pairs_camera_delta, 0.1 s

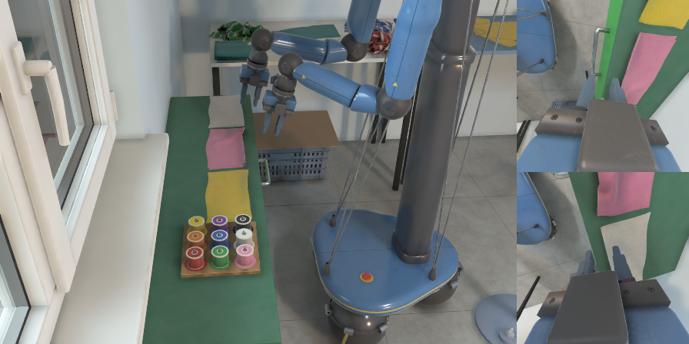R -33 -248 1909, -20 82 53, -98 -14 -16, 36. L 40 -135 1738, -25 81 53, -97 -18 -18, 30. Base. Camera 1682, 0 -83 -55

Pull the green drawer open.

R: position x=-2 y=+0 z=+3 rotation rx=-0.2 ry=+0.1 rz=-0.1 | L: position x=-2 y=-1 z=+3 rotation rx=-0.2 ry=+0.1 rz=-0.1 | base forward=-1 left=+0 turn_left=+0.0
